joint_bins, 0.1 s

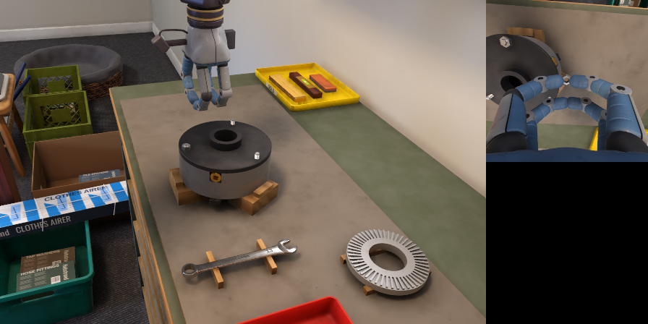R joints -31 28 89 0 64 -64, 815 304 128, 0 -1 -100, -8 100 0, 7, tips 19 -12 131, 18 11 131, -18 6 130, -18 -6 130. Torso joints 293. Base. Camera 617 -377 483, 31 77 -56, 94 -35 4

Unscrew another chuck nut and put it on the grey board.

123 131 129 127 124 142 0 128 128 128 128 128 128 128 128 128 128 128 128 128 128 128 128
